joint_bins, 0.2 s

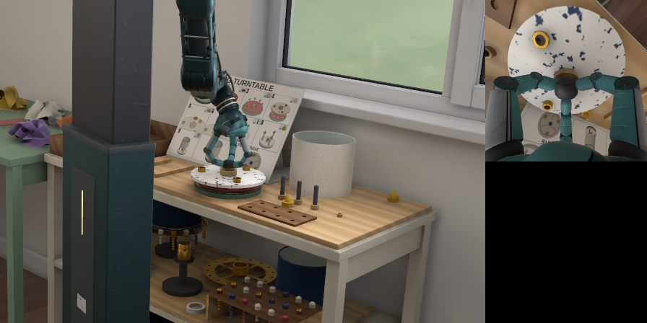R joints -49 23 62 -35 -106 -61, 377 253 863, 0 0 -100, -29 96 0, 34, tips 0 -25 136, 22 13 136, -22 12 136. Torso joints 818. Base. Camera -869 -1530 1449, 57 78 -25, 82 -57 6

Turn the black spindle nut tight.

125 109 157 115 170 59 64 128 127 128 130 130 129 127 129 128 128 128 128 128
